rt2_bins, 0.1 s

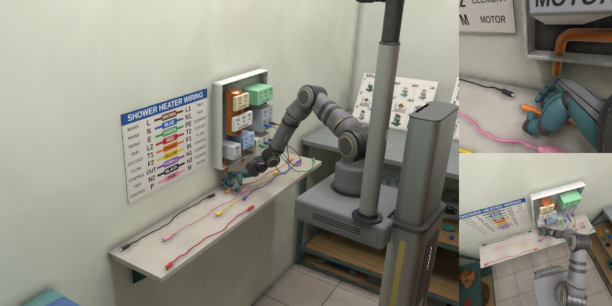R 557 60 11, 2 69 -73, 100 -3 0, 12, tips 14 22 91, 14 57 92, 6 36 62. Base. Camera -510 1363 835, 59 -72 -37, -77 -63 1

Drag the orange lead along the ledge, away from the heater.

0 128 128 127 128 128 128 215 128 128 128 128 128 128 128 128 128 128 128 128
